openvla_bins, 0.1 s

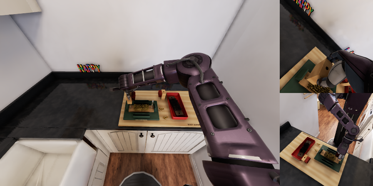R -68 12 614, 3 72 70, 2 -70 72, 49, tips 13 10 105, 20 71 105, 5 71 105, -8 35 47, -18 34 43. Camera 622, 0 -72 -70

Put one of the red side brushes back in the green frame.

128 136 136 128 128 128 108 128 128 128 128 128 128 128 128 128 128 128 128 128 128 128
